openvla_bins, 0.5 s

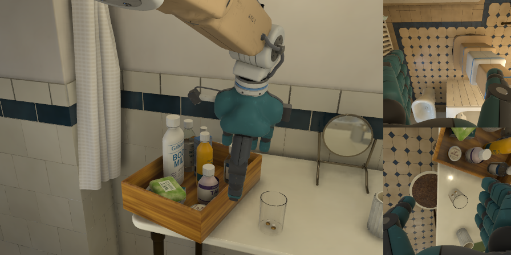R 104 71 761, -1 80 60, 25 -58 77, 130, tips 0 -79 180, 43 76 184, 14 76 184, -14 76 184, -43 76 184. L -864 -173 936, -1 92 40, 95 13 -28, 156, tips 0 97 180, 43 -93 183, 14 -93 183, -14 -93 183, -43 -93 183. Camera 600, 0 -92 -40

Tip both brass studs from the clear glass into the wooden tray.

142 144 128 143 190 164 212 128 128 128 128 128 128 128 128 128 128 128 128 128 128 128 128 128 128 128 128 128 255 128 128 128 128 128 128 128 128 128 128 128 128 128 128 128
